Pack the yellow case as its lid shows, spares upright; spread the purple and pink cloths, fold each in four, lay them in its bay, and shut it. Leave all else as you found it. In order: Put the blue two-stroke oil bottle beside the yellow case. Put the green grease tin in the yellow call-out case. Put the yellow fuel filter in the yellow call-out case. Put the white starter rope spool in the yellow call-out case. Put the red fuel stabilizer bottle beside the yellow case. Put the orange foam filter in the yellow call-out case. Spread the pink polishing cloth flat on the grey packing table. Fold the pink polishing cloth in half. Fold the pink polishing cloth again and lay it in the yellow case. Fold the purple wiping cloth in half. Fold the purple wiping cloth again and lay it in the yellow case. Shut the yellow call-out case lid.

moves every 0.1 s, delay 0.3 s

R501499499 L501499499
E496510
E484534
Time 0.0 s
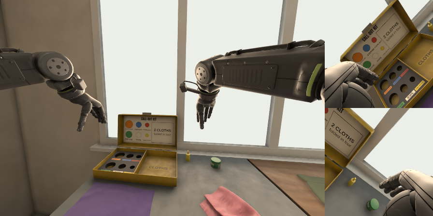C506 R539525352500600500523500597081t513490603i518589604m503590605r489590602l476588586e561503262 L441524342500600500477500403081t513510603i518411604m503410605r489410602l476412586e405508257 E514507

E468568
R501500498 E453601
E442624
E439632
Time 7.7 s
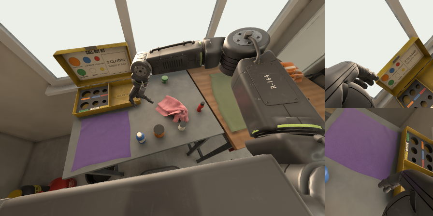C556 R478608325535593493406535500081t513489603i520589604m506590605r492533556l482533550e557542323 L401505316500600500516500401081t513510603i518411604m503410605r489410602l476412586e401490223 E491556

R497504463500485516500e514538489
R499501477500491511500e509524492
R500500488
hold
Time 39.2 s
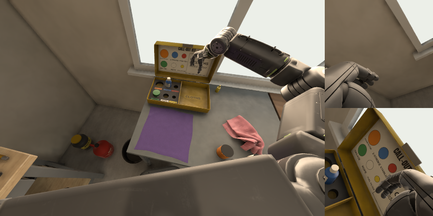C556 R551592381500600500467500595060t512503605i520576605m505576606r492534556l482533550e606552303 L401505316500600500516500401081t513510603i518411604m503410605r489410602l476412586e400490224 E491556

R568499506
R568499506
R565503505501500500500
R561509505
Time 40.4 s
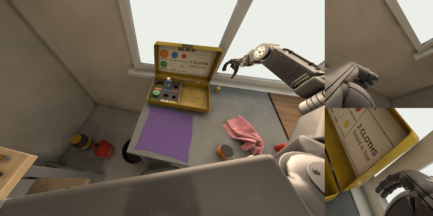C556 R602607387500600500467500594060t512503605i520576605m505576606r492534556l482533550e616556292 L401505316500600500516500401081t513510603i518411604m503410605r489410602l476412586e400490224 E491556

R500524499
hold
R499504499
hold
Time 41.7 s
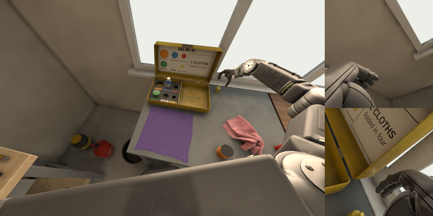C556 R601622387500600500467500594060t512503605i520576605m505576606r492534556l482533550e613562293 L401505316500600500516500401081t513510603i518411604m503410605r489410602l476412586e400490224 E491556

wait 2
R499506499t500503499i500494500m500495499
R499513500
R499521500t500503500i500494500m500495500
R499525500t500505500i500494500m500495500
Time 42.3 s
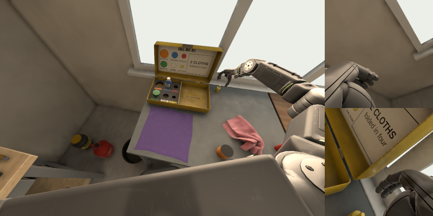C556 R601622387500600500467500594060t512503605i520576605m505576606r492534556l482533550e614562293 L401505316500600500516500401081t513510603i518411604m503410605r489410602l476412586e400490224 E491556

R499526500t500506500i500495500m500495500
R499524500i500495500m500495500
R499520499t500505500i500495500m500495500
R500514499t500504500i500496500m500495500
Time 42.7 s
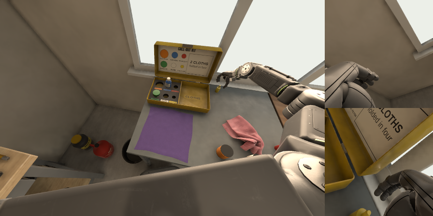C556 R601628387500600500467500594049t513507604i520568605m505569605r492534556l482533550e612565295 L401505316500600500516500401081t513510603i518411604m503410605r489410602l476412586e400490224 E491556

R499509498t500504500i500496500m500495500
R500503499t500504500i500496500m500495500
Rt500504500i500496500m500495500
R500499499t500504500i500496500m500495500
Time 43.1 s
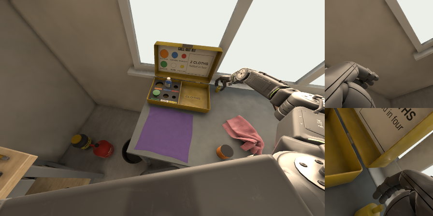C556 R601636387500600500467500594036t513513604i520562605m505563605r492534556l482533550e609568296 L401505316500600500516500401081t513510603i518411604m503410605r489410602l476412586e400490224 E491556

Rt500504500i500496500m500495500
Rt500504500i500496500m500495500
Rt500504500i500496500m500495500
Rt500505500i500496500m500495500
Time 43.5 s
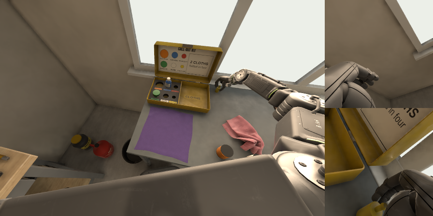C556 R601637388500600500467500594026t513518604i520557605m505557605r492534556l482533550e609569296 L401505316500600500516500401081t513510603i518411604m503410605r489410602l476412586e400490224 E491556

Rt500501500i499500500m500499500
Rt501510498i499497499m500497498r500500499l500500499
Rt502518494i499493497m499493496r500500497l500500498
Rt502523492i499489496m499490495
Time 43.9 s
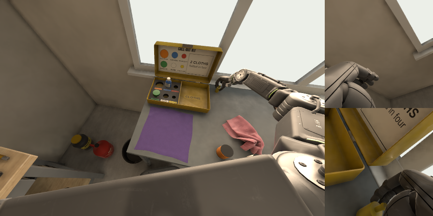C556 R601637388500600500467500594019t513520605i520553606m505552606r492534556l482533550e609569296 L401505316500600500516500401081t513510603i518411604m503410605r489410602l476412586e400490224 E491556

Rl500500498
Ri498488496m500489495r500500498l500500498
R500492497r500500498
R501479492r500500498l500500498
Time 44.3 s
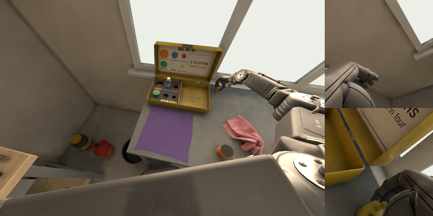C556 R601637387500600500467500594016t513523604i520553605m505552605r492534553l482533548e609569296 L401505316500600500516500401081t513510603i518411604m503410605r489410602l476412586e400490224 E491556

R502464485
R503452477r500500498l500501498
R503447472
R504445470r500500498l500501498
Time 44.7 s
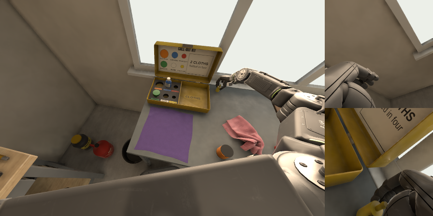C556 R601633386500600500467500594016t513523604i520553605m505552605r492534551l482533546e611568295 L401505316500600500516500401081t513510603i518411604m503410605r489410602l476412586e400490223 E491556

R503451472
R503461477
R502474485t501521493r499501499
R501486492
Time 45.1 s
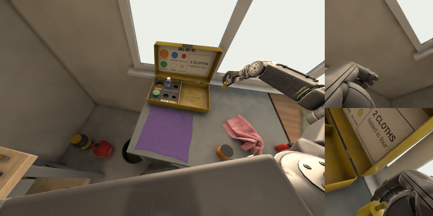C556 R602616378500600501467499595016t513523604i520553605m505552605r492534549l482534543e620559285 L401505316500600500516500401081t513510603i518411604m503410605r489410602l476412586e400490224 E491556

hold
hold
hold
Rr500501499
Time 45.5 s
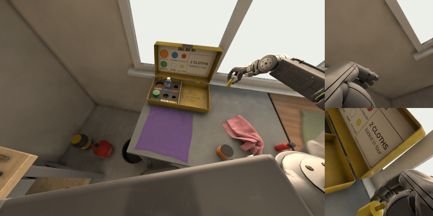C556 R603607373500600500467500594016t512523604i520553605m505552605r491535548l482535543e624554279 L401505316500600500516500401081t513510603i518411604m503410605r489410602l476412586e400490224 E491556

B499500499
B495501489
B488504471
B481506454
B477507447
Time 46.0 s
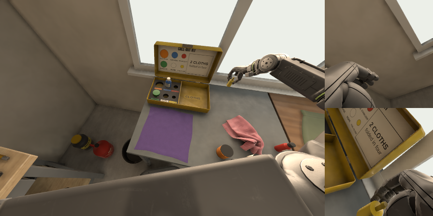C556 R603607373500600500467500594016t512523604i520553605m505552605r491535547l482535543e624554278 L401505316500600500516500401081t513510603i518411604m503410605r489410602l476412586e400490224 E491556

B479506451
B485504464
B493502483
hold
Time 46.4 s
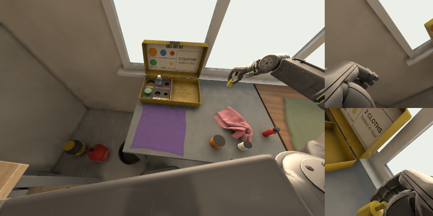C556 R603607372500600500467500594016t512523604i520553605m505552605r491535547l482535543e624554278 L401505316500600500516500401081t513510603i518411604m503410605r489410602l476412586e400490223 E491556

hold
hold
hold
hold
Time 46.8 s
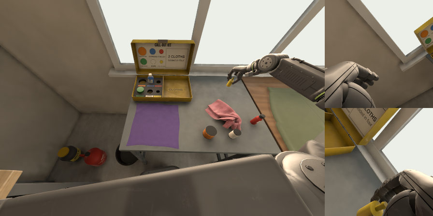C556 R603607373500600500467500594016t512523604i520553605m505552605r491535547l482535543e624554279 L400505317500600500516500401081t513510603i518411604m503410605r489410602l476412586e400490225 E491556

hold
hold
R499500500
hold
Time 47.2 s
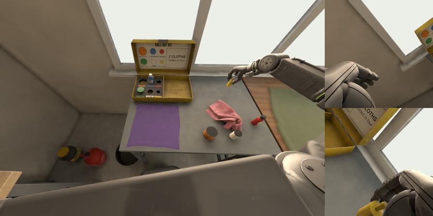C556 R603607373500600500467500594016t512523604i520553605m505552605r491535547l482535543e624554279 L401505316500600500516500401081t513510603i518411604m503410605r489410602l476412586e400490224 E491556

hold
hold
R485500500500499500500
R470503502
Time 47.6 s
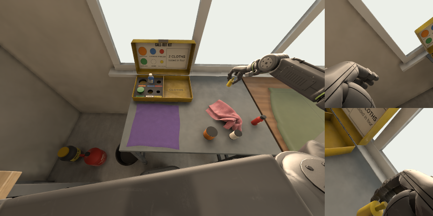C556 R603608373500600500467500594016t512523604i520553605m505552605r491535547l482535543e624554278 L401505316500600500516500401081t513510603i518411604m503410605r489410602l476412586e400490224 E491556

R451505503500498500500
R440506504500497500500
R433506504500496500500
R431506504
